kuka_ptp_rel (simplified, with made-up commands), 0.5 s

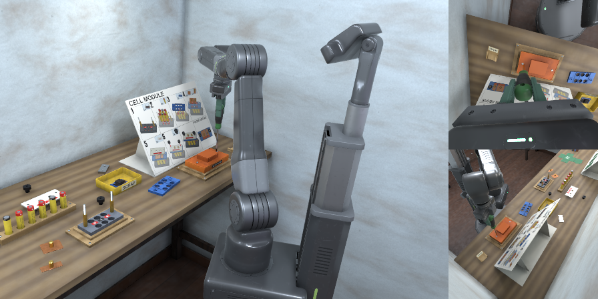R joints 61 29 63 0 88 -54, 259 -488 1036, 0 0 -100, 11 99 0, 31. Torso joints 342. Base. Camera 15 1059 1587, 12 -90 -41, -98 -17 8

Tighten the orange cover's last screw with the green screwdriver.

PTP_REL {A1 0.01, A2 0.40, A3 -0.59, A4 0.05, A5 0.19, A6 61.35}
GRIP(21.5)
